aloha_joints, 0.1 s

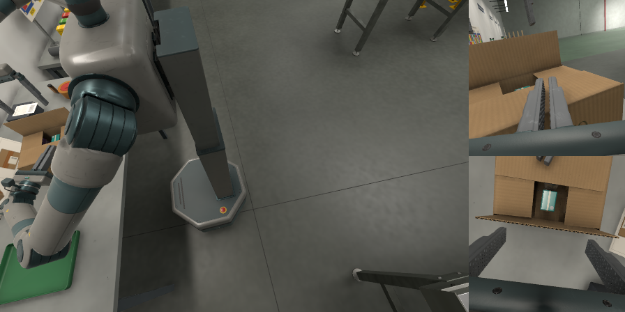R joints 98 47 -104 103 -80 74 -43, 602 -238 253, -1 17 -99, 99 10 0, 128. L joints 49 22 -75 67 -26 63 -109, 561 -77 142, -28 -96 -2, -96 28 -1, 8. Torso joints 806. Base. Camera -153 550 840, -7 -48 -88, -97 24 -5
[0.863, 0.390, -1.317, 1.165, -0.462, 1.098, -1.894, 0.06, 1.715, 0.826, -1.810, 1.794, -1.396, 1.290, -0.745, 1.00, 0.806, 0.000, 0.000, 0.000]

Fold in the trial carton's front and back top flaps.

[0.865, 0.393, -1.322, 1.169, -0.467, 1.093, -1.891, 0.07, 1.689, 0.835, -1.847, 1.779, -1.417, 1.245, -0.775, 1.00, 0.802, 0.000, 0.000, 0.000]
